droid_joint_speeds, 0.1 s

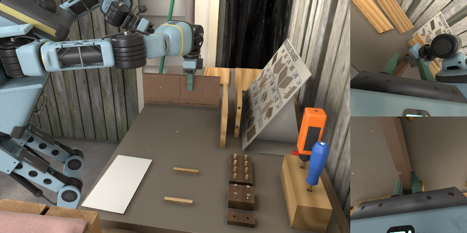R joints 126 20 -95 64 96 -88 65, 642 -142 110, 1 1 -100, 37 93 1, 15. L joints 150 7 -102 108 56 -77 -49, 552 -62 267, 83 -13 -54, 14 -89 43, 52. Torso joints 342. Base. Camera 345 -1211 551, 19 87 -46, 98 -21 0

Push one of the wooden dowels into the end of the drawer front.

[0.00, -0.01, 0.00, -0.01, 0.00, 0.00, 0.00, 1.00, 0.14, -0.06, -0.26, 0.35, -0.64, 0.11, -0.31, 0.53, 0.000, 0.000, 0.000, 0.00]
